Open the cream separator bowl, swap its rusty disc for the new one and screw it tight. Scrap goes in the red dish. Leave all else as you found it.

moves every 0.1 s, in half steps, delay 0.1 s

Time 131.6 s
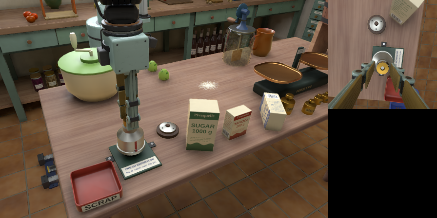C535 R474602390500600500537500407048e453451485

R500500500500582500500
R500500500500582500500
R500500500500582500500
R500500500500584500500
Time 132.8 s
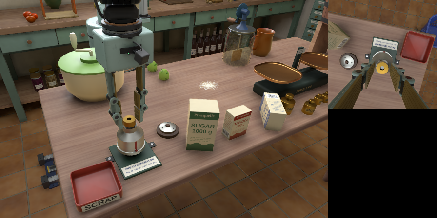C535 R474602390500600500416500446048e453450485

R500500500500500500460
R500500500500500500460
R500500500500500500490
R500500500500500500490
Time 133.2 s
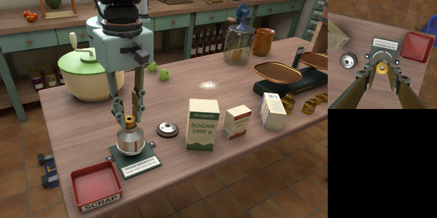C535 R474602390500600500416500446034e453450485

R500500500500500500490
hold
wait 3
R500500500500466500500
R500500500500432500500
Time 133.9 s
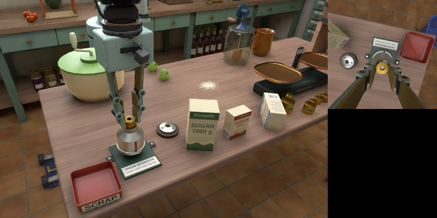C535 R474602390500600500417500444033e453450485

R500500500500418500500
R500500500500418500500
R500500500500418500500
R500500500500416500500
